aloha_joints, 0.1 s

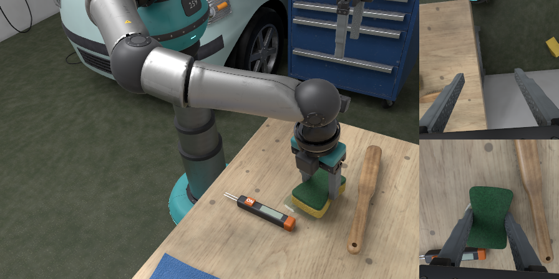R joints 85 40 -98 65 -79 73 -57, 515 -217 48, 2 18 -98, 98 -18 -1, 47. L joints 92 27 -80 88 -89 101 -119, 446 71 189, 0 0 -100, 0 100 0, 80. Torso joints 310. Camera 664 -651 594, -51 54 -67, 80 58 -15
[1.606, 0.474, -1.398, 1.527, -1.548, 1.760, -2.083, 1.00, 1.487, 0.695, -1.719, 1.133, -1.384, 1.270, -0.994, 0.59, 0.310]

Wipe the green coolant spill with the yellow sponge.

[1.606, 0.474, -1.398, 1.527, -1.547, 1.760, -2.084, 1.00, 1.482, 0.690, -1.711, 1.091, -1.380, 1.268, -1.040, 0.58, 0.310]
